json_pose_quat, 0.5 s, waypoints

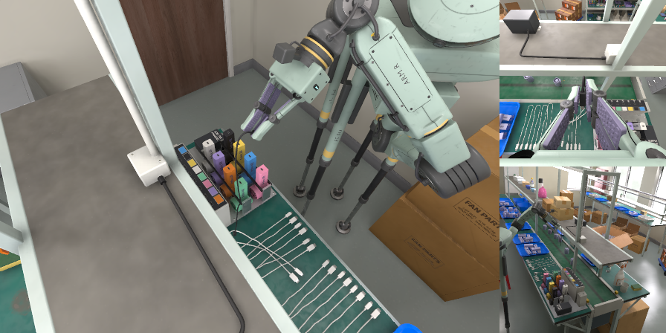R 490 -443 567, 48 -57 -67, -76 -65 1, 10. Base. Camera 831 -431 928, -57 -4 -82, -8 100 0
{"arm": {"position": [0.490, -0.443, 0.567], "rotation": [0.173, 0.830, -0.381, 0.369], "gripper": 0.010}, "base": [0.000, 0.000, 0.000]}

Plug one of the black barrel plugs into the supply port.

{"arm": {"position": [0.496, -0.449, 0.641], "rotation": [0.194, 0.806, -0.372, 0.417], "gripper": 0.000}}
